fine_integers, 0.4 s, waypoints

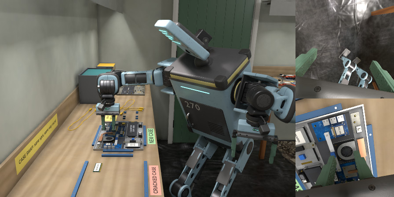R 477 -279 82, 0 0 -100, 75 -66 0, 37. L 334 389 153, 0 0 -100, 47 -88 0, 110. Base. Camera 1143 752 591, -64 -71 -28, -75 66 1
47685,-27945,8177,-28603,-12981,56,3700,33362,38895,15302,-30441,-7569,-17,11000,0,0,0

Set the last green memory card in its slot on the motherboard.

58155,-17588,7803,-28687,-12851,-39,3700,33359,38914,15264,-30452,-7572,-9,11000,9,7,3
